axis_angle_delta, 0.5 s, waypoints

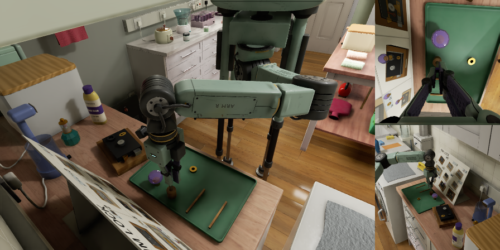R 736 -120 89, 0 0 -100, -98 21 0, 6. Base. Camera 1054 85 549, -72 -33 -61, -38 93 -6

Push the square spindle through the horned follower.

position: -1.9 -4.7 4.6; rotation: -0.09 0.04 -0.99 1.3; gripper: 0.0
base: 0.0 0.0 0.0
